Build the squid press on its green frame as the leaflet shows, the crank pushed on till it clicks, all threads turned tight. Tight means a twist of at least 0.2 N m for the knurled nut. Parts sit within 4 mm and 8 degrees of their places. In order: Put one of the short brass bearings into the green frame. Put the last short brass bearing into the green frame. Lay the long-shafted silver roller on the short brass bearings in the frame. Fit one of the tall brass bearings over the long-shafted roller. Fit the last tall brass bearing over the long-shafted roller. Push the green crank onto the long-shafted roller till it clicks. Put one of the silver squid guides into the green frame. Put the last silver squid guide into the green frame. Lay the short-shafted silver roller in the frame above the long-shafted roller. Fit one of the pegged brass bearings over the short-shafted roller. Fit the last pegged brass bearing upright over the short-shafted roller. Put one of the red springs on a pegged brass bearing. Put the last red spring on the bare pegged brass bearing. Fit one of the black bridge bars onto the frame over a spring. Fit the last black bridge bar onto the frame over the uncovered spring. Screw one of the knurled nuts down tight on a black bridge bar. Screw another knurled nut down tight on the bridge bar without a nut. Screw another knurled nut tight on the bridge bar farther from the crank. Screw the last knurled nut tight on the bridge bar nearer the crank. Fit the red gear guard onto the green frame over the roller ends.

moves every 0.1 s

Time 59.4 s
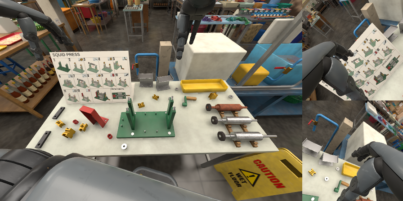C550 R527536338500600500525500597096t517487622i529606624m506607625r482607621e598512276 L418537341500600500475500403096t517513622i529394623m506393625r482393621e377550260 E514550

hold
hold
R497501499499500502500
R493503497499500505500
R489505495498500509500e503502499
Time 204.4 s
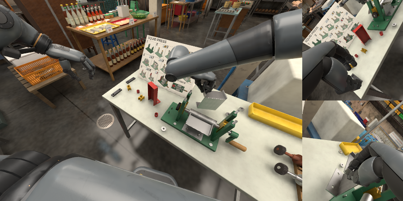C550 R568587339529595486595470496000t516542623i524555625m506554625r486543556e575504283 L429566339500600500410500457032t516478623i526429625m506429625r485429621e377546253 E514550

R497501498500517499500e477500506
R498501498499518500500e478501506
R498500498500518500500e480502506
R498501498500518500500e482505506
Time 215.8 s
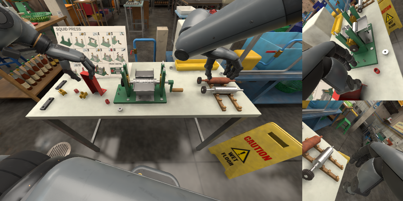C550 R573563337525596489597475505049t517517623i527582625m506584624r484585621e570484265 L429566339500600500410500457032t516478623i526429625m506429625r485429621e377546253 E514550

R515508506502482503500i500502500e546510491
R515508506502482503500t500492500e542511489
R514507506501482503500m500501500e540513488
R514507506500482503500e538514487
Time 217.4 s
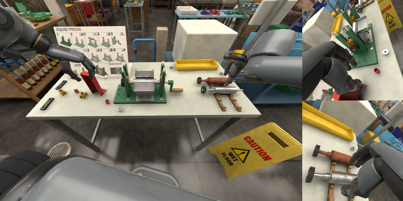C550 R597577349506600504542494591058t517509623i527584625m506584625r484584621e618510242 L429567340500600500410500457032t516478623i526429625m506429625r485429621e377546253 E514550

R514507507498482503500
R514507507498482502500
R514507507498482502500
R513507506498484502500
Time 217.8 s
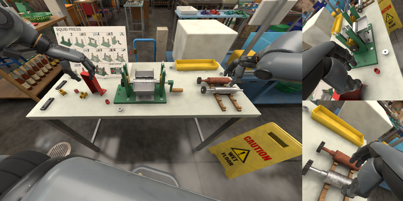C550 R603580352501600501516498599058t517509623i527584625m506584625r484584621e620513240 L429567340500600500410500457032t516478623i526429625m506429625r485429621e377546253 E514550

R510505505498488501500
R506503503499491500500e498498504
R502501502
hold
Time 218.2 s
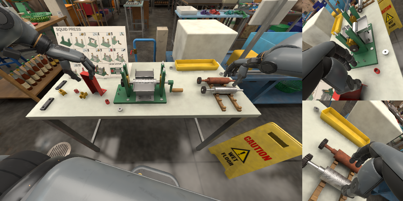C550 R605581353500600500503500600058t517509623i527584625m506584625r484584621e620512242 L429567339500600500410500457032t516478623i526429625m506429625r485429621e376546253 E514550

hold
hold
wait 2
R501501499
hold
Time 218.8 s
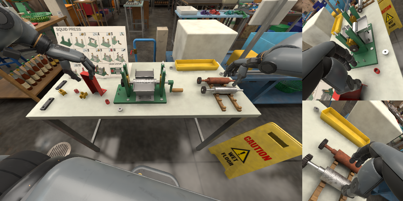C550 R605581353500600500503500600058t517509623i527584625m506584625r484584621e620513242 L429567339500600500410500457032t516478623i526429625m506429625r485429621e377546253 E514550

hold
hold
R499507500499500500500
R499515500
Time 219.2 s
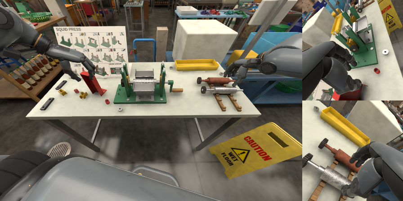C550 R606583353500600499503500600058t517509623i527584625m506584625r484584621e620513242 L429567340500600500410500457032t516478623i526429625m506429625r485429621e377546253 E514550

R500525500
R500530500
R500528499500499500500e504512505
R499522500e504512504
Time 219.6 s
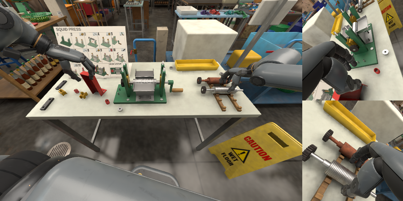C550 R605593353500600499502501600058t517509623i527584625m506584625r484584621e621516245 L429567339500600500410500457032t516478623i526429625m506429625r485429621e377546253 E514550

R500516500e502508503
R500511500e501505503
R500506499e500501501
hold
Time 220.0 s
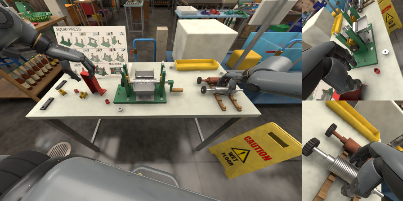C550 R605599353500600499502501600058t517509623i527584625m506584625r484584621e621518246 L429566339500600500410500457032t516478623i526429625m506429625r485429621e377546253 E514550

R500500500
Rt500504500i500497500m500497500r500497500
Rt500509500i499492500m500492500r501492500
Rt500513500i499488500m500488500r501488500
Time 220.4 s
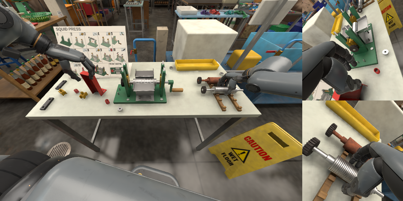C550 R605599353500600499502501600047t517515623i526578625m506579625r485579621e621518246 L429566339500600500410500457032t516478623i526429625m506429625r485429621e377546253 E514550

Rt500511500i499488500m500488500r501488500
Rt500510500i499489500m500488500r501488500
Rt500505499i500496499m500498499r500498499
Rt502524493i499488496m500496497r500496499
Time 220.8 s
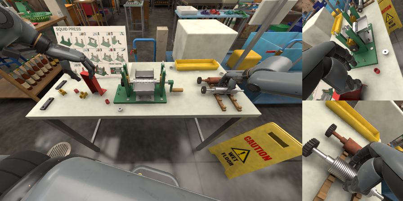C550 R605599353500600499502501600036t517519624i526571625m506571625r485571621e621518246 L429566339500600500410500457032t516478623i526429625m506429625r485429621e377546253 E514550

Rt504541485i498480493m500492496r500494498
Rt505544482i498476492m500488496r500494499
Rt505544481i498473491m500486496
hold
Rr500493498
Rm500486495
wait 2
R500500501
hold
R500500501
hold
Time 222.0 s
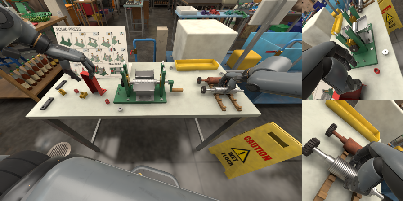C550 R605599353500600499502501600033t517521623i526571625m506571624r485571621e621518246 L429566340500600500410500457032t516478623i526429625m506429625r485429621e377546253 E514550

hold
R500490501
R500477501
R500460501
